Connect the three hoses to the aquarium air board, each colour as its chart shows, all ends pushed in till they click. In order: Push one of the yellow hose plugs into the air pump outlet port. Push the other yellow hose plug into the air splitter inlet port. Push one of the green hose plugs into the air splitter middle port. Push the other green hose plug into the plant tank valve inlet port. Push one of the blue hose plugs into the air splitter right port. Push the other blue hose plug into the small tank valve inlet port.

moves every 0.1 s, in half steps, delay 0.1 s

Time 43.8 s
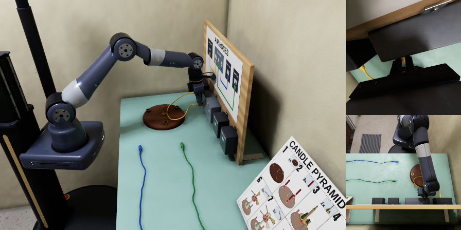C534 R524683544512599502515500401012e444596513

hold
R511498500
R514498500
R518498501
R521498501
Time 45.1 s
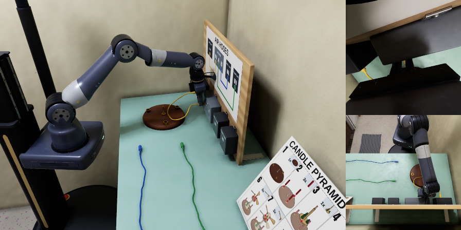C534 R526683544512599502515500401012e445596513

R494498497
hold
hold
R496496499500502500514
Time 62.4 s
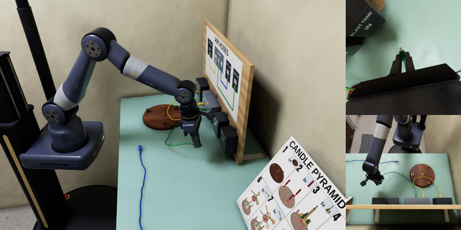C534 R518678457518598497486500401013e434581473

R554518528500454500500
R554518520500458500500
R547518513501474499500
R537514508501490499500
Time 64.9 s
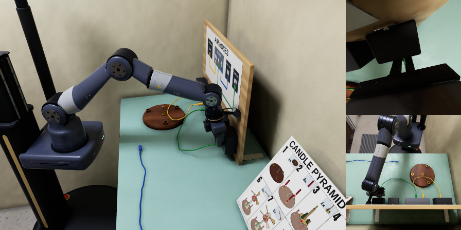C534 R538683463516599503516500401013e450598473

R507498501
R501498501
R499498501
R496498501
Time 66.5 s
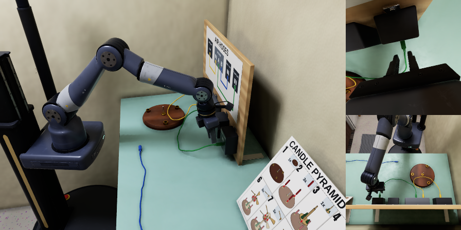C534 R527674463519598506531500405026e439585473

R408478513500452500500
R405490516501452501500
R404496517501450501500
R402500519500448500500
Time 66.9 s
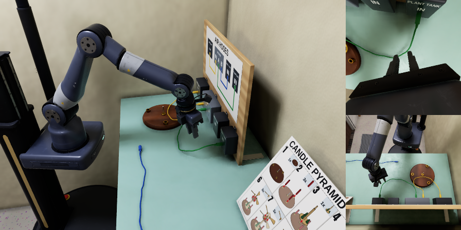C534 R507671466515598512563500423026e425574474

R405502519500450500500
R405504519501450501500
R402508519501450501500
R402510519501450501500
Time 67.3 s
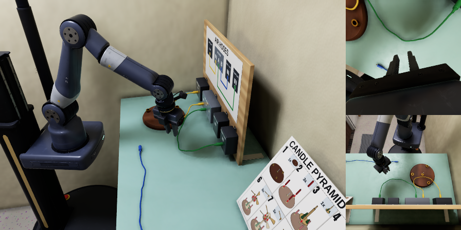C534 R486673470510598518588500452026e413567476

R407514517501450501500
R407520517500450500500
R411526516500452500500
R421532514501454501500
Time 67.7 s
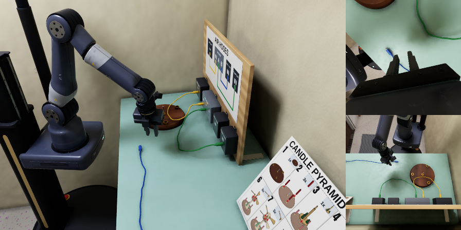C534 R465677474503598520599500488026e404563478

R435538511501460501500
R455536509501470501500
R469530506500480500500
R483518503500490500500
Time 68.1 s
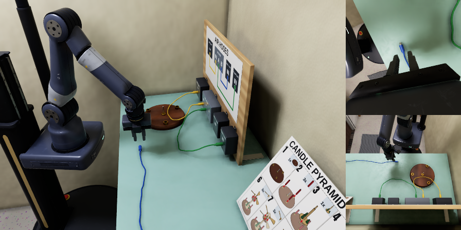C534 R455685476497598521599500512026e404563478

hold
hold
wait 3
R501500499
hold
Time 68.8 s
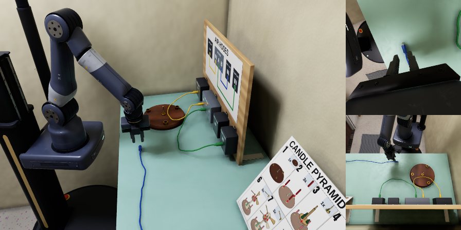C534 R454686476497598521599500513026e404564478

hold
hold
R500520503
R501540507
R501544507500498500500
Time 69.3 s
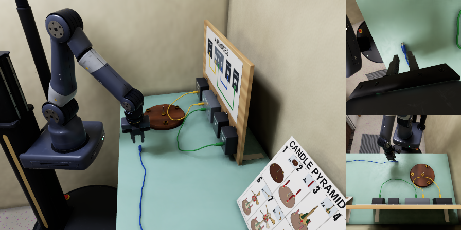C534 R455690477497598521599500513026e408565477

R500536506
R499528504
R499520504
R497514503
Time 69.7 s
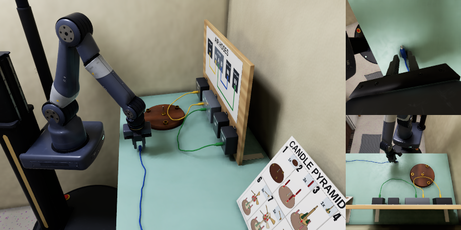C534 R455697478497598521599500514026e414568476

R499508501
R499506501
R499506501
hold
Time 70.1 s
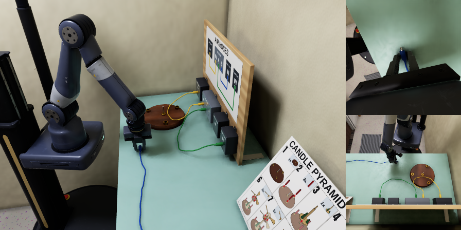C534 R455699478497598521599500514026e416568475

hold
R499498499499500499474
hold
R500500500
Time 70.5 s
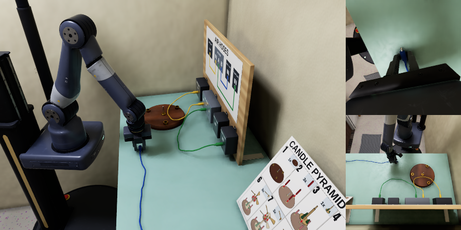C534 R454699478497598520599500514017e416568476

hold
hold
hold
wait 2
R504476501500504500500
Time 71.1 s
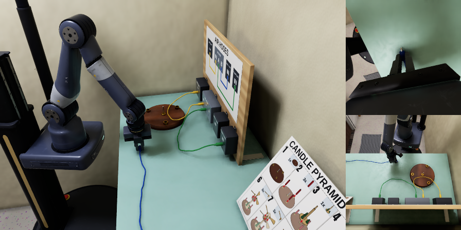C534 R455699478497598520599500514012e416568476

R508450506500510500500
R517430511500524500500
R527422518501538501500
R542426528501548501500
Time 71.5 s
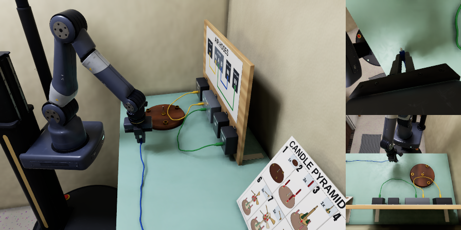C534 R460683481502598520600500491012e405564479

R558436538500552500500
R569456547500550500500
R578472552501552499500
R579488554501552499500
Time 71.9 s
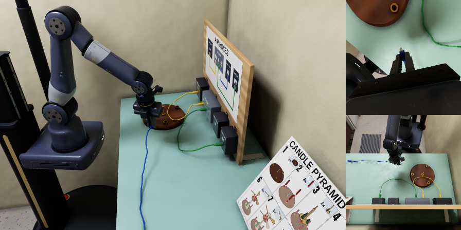C534 R475674492509598518589500454012e404563484

R581498552500552500500
R584504552500552500500
R582508551501552499500
R582510551501552499500
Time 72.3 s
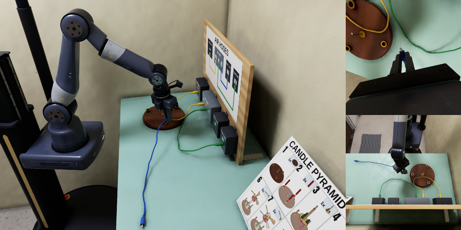C534 R494676504515598513564500423012e415568489

R584512547500550500500
R585514542500552500500
R585518537501552499500
R579520528501546499500
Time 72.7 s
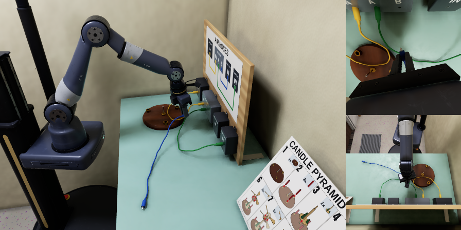C534 R510678513518598507535500406012e429576495

R571522520500536500500
R557518511500522500500
R540514506501510499500
R521506501
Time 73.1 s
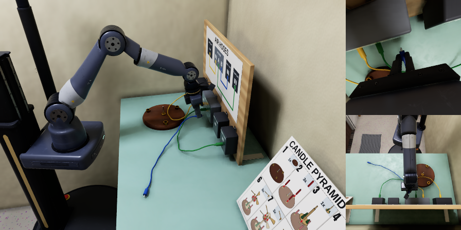C534 R523683516519598504516501401012e439585498

hold
hold
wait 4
R496496499
hold
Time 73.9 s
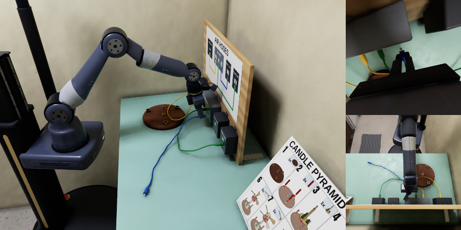C534 R524683516519598504516501401012e440586498

hold
hold
R503498500
R507496501
R510496501
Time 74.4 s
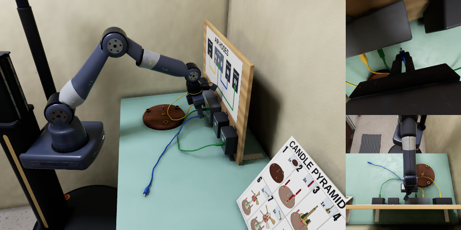C534 R524683516519598504516501401012e440586498

R510498501
R508498500
R508498500
R508498500
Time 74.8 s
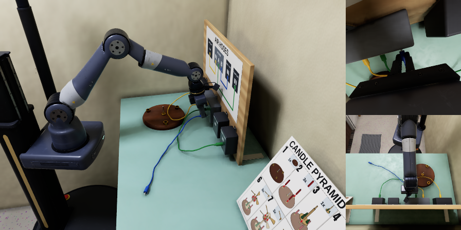C534 R527683517519598504516501401012e442588499

R508498500
R513498501
R513498501
R516498501
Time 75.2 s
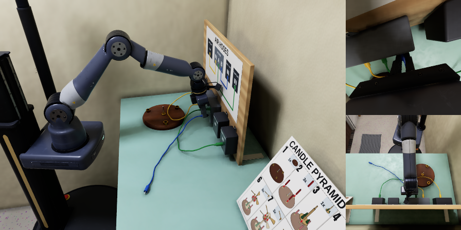C534 R528683517518598504516501401012e443590499

R518498501
R523498503
R523498503
R517498503500500494500
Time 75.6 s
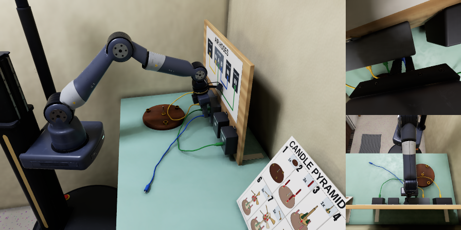C534 R530683517517599504516501401012e445591499

hold
R513498501
R506498500
R500498500
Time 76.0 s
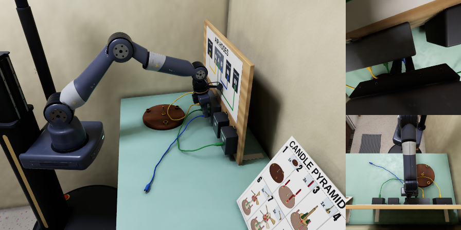C534 R530683517518598503516500401012e444591499

R496498499
hold
R496496499
hold
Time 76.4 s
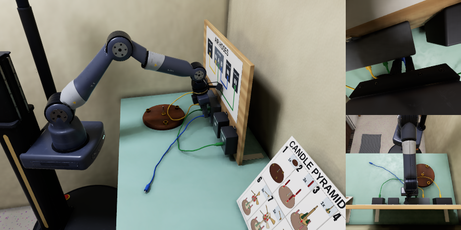C534 R530683517519598504516500401012e443590499

hold
R496496499500500500514
hold
hold
hold
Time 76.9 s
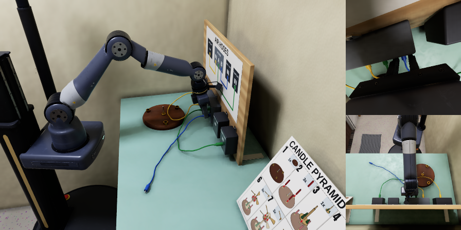C534 R529682517519598503516500401026e443590499

R492488497500502500500
R477468494500504500500
R460454480500514500500
R448452459500530500500
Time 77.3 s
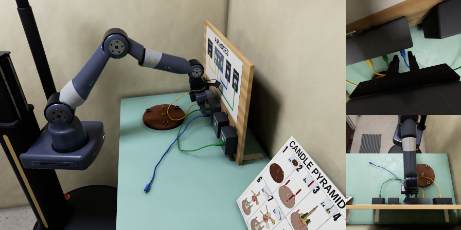C534 R525677515520598502511500401026e438584498

R441460438500544500500
R439474425500550500500
R440486415500552500500
R442492411500552500500
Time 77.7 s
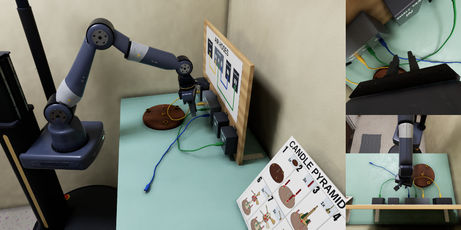C534 R511671497520598495471501404026e427574492

R445498411500552500500
R445502411499552501500
R446504410499552501500
R448504411500552500500
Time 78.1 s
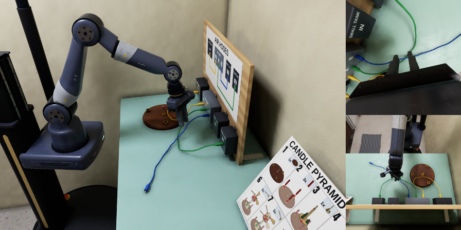C534 R501672480516598488439501421026e420570486

R448504411500552500500
R446504412499552501500
R446504412499552501500
R445504411499552501500
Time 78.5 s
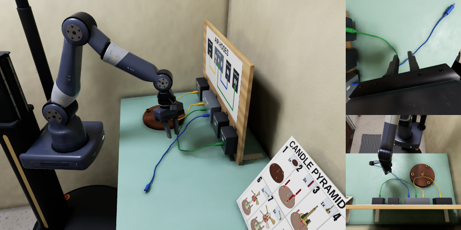C534 R488673458509598482411501455026e415567480

R446506412499552501500
R443510412499552501500
R445514414499552501500
R448520417499552501500
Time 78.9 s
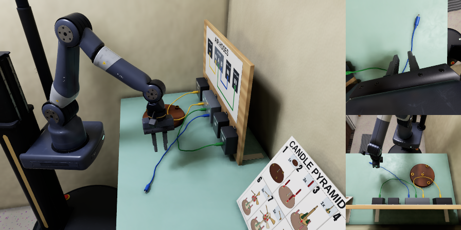C534 R477675441502598480401500489026e412567473

R452530424499548499500
R457536432499544499500
R467538448499536501500
R477536466499526501500
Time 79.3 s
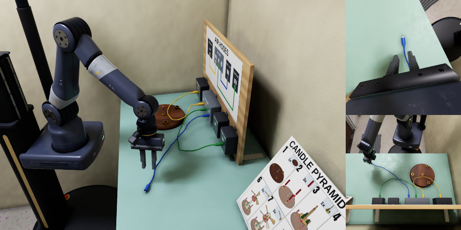C534 R468684425495598480403500525026e415570466

R487526482500516500500
R494510492
R499500499
hold
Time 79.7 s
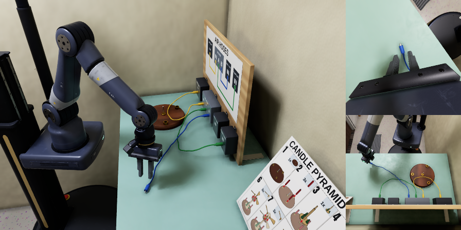C534 R467686423494598481404500529026e416571463

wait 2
R499500501
R500500503
hold
R500500500
hold
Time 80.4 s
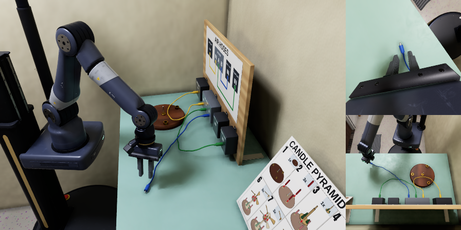C534 R467686424494598481404500529026e416571464

hold
R501520496
R503538492497500500500
R501542490
R499534493
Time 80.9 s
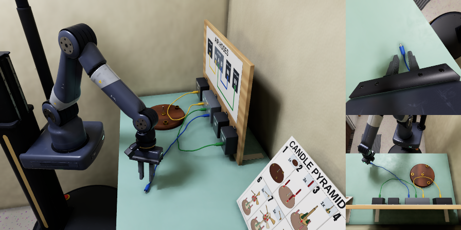C534 R468692422494598480404500529026e421574461

R497526494
R497518494
R497514497
R497510497
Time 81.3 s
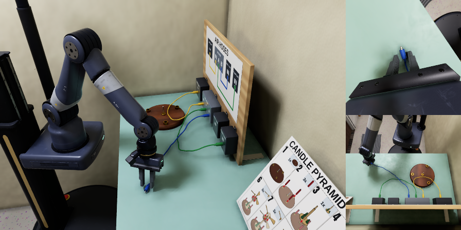C534 R468697421494598480404500529026e423576459

R499506499
R499504499
hold
hold
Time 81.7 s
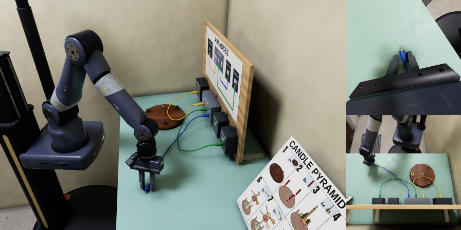C534 R468699421494598479404500529026e424577459

R499500501500500500474
hold
hold
hold
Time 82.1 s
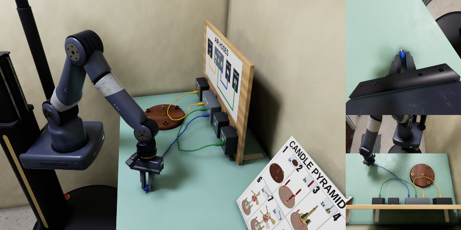C534 R467699421494598479404500529013e424577459

R499498499
hold
hold
hold
R501474504500496500500
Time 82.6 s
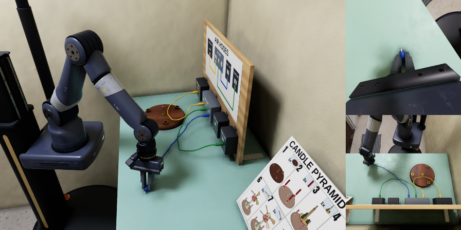C534 R467699421494598480404500529013e424577459

R506448508500488500500
R513430516501474499500
R520424525501458499500
R528428540500450500500
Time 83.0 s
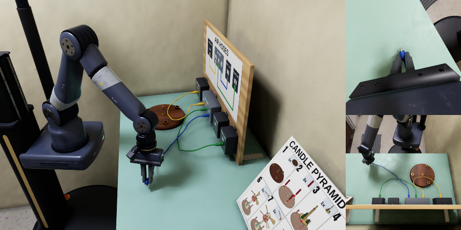C534 R470687423497598479401500514013e416571465

R534442551500448500500
R544456561500448500500
R547470566501448501500
R550482572503448500500
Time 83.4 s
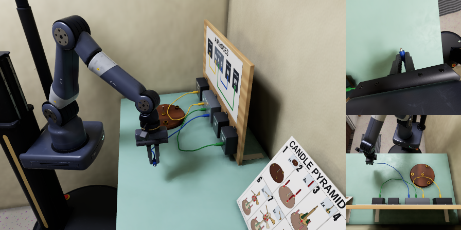C534 R479675437506598480405500470013e412567472

R550490572501448499500
R550496572501448499500
R550502575501448499500
R550506575500448500500
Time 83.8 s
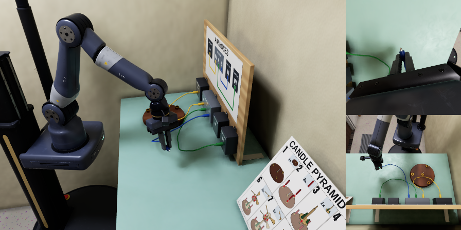C534 R489674452513598484421500439013e415568477

R550504575501446501500
R550506572503448500500
R554506571501448499500
R555508569501448499500
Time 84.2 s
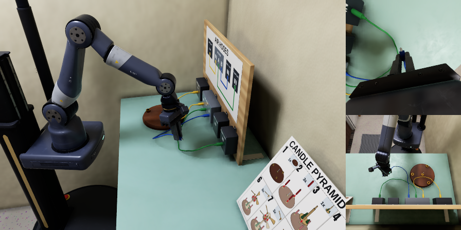C534 R500675468517598490452500412013e422571481

R555508566501448499500
R561512561500448500500
R565516556500448500500
R567518544501452499500
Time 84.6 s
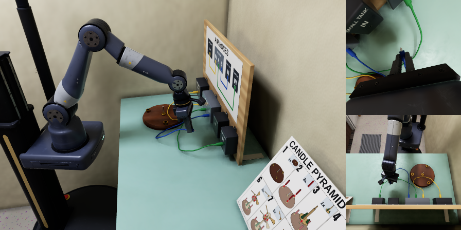C534 R515678484519598499495500400013e432578485

R565518531501460499500
R555518518500474500500
R541514510500488500500
R521506504
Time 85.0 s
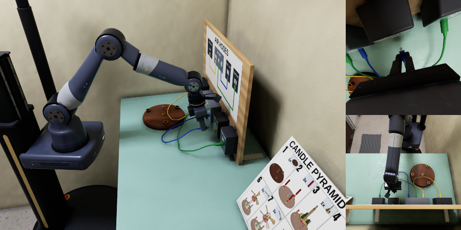C534 R528682489519598503516500401013e442587486

R506500500
hold
hold
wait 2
R497498497
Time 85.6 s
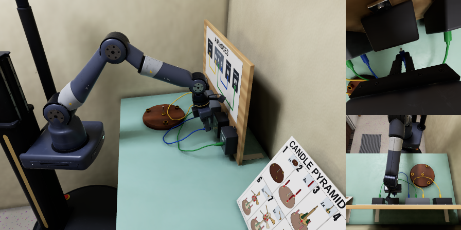C534 R529683490519598503516500401013e442587486

hold
hold
hold
R504498499
R510498499
